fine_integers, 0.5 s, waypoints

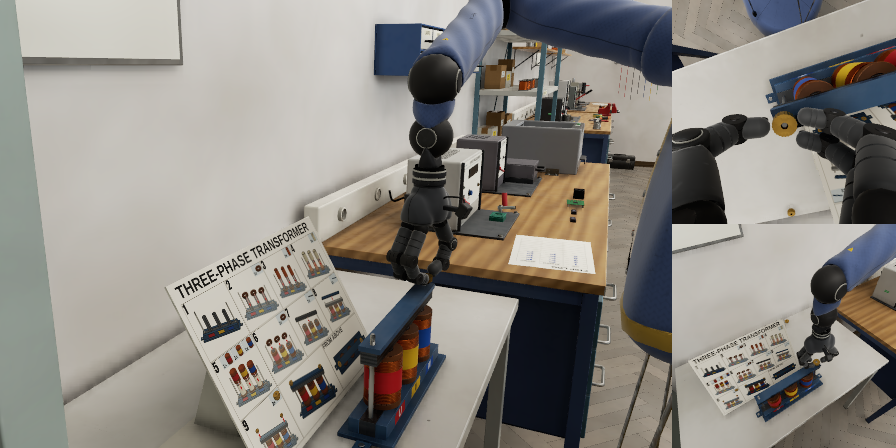R 531 -52 166, -1 0 -100, 17 98 0, 30, tips 0 -27 158, 15 24 160, -15 26 161. Base. Camera 64 910 551, 55 -79 -26, -82 -57 1
53063,-5152,16586,-2724,-31240,-6,2962,0,-2721,15775,1517,2410,15958,-1517,2571,16065,0,0,0

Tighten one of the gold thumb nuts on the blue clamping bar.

53226,-5038,16586,12000,-28956,-14,2970,0,-2699,15768,1517,2464,15963,-1517,2511,16054,-50,-21,4
